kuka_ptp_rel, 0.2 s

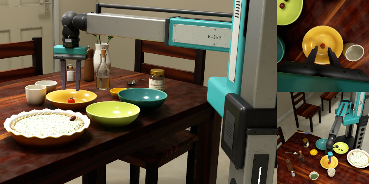R joints -55 90 309 0 -90 66, 524 679 844, -1 0 -100, 20 98 0, 44. Torso joints 593. Camera -1242 608 1307, 96 -11 -26, -11 -99 3

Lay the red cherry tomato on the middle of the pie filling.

PTP_REL {A1 0.00, A2 -0.17, A3 1.2, A4 0.00, A5 0.16, A6 0.00}
